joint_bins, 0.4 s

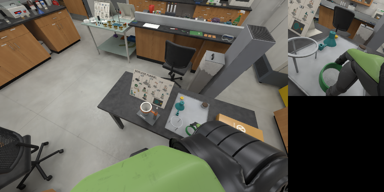R joints -39 40 66 7 77, 178 -489 66, 16 21 -96, 81 -59 0, 77, tips 15 2 125, 23 95 127, 6 93 125, -10 43 56. Torso joints 929. Base. Camera 116 -25 912, 53 -20 -82, -35 -94 0

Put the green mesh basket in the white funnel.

138 146 159 71 162 166 128 128 128 128 128 128 128 128 128 128 128 128 128 128 128 128
